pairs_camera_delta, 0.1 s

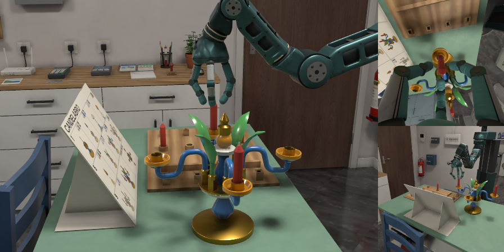R 61 -68 1110, 5 98 17, 81 5 -58, 40, tips 0 -28 152, 24 14 153, -25 15 152. Base. Camera 571, -1 -95 -32

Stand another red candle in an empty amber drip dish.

position x=+5 y=-30 z=+20 rotation rx=+1.1 ry=+1.0 rz=-1.6 grip=-1 thumb thumb_x=+0 thumb_y=+0 thumb_z=+0 index index_x=+0 index_y=+0 index_z=+0 middle middle_x=+1 middle_y=+0 middle_z=+0 | base forward=+0 left=+0 turn_left=+0.0
